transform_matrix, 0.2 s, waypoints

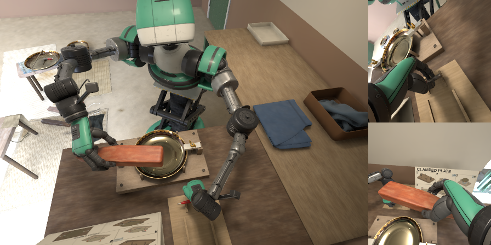R 638 79 287, -20 51 -84, 93 37 0, 44, tips 15 16 125, 24 77 125, 6 75 125, -10 43 56, -22 42 51. L 574 350 27, 11 10 -99, 77 62 15, 8, tips 15 -35 124, 23 -57 126, 6 -58 125, -10 -43 56, -22 -41 51. Base. Camera 792 369 796, -56 -23 -80, -41 91 2
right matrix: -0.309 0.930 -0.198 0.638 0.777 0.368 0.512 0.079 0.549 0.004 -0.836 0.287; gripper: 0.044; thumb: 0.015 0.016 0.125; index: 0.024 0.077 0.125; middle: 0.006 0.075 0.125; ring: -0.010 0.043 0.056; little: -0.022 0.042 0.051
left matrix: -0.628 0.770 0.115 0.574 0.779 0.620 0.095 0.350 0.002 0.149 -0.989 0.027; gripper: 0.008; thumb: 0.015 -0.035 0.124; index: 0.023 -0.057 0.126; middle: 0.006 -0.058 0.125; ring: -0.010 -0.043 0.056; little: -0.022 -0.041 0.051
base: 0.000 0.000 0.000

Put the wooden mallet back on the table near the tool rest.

right matrix: -0.308 0.930 -0.200 0.639 0.775 0.368 0.514 0.079 0.552 0.004 -0.834 0.288; gripper: 0.030; thumb: 0.019 0.051 0.114; index: 0.022 0.059 0.121; middle: 0.005 0.059 0.120; ring: -0.011 0.043 0.056; little: -0.021 0.042 0.051
left matrix: -0.629 0.769 0.115 0.574 0.777 0.621 0.097 0.350 0.003 0.151 -0.989 0.027; gripper: 0.000; thumb: 0.017 -0.050 0.119; index: 0.022 -0.049 0.123; middle: 0.006 -0.052 0.122; ring: -0.011 -0.043 0.056
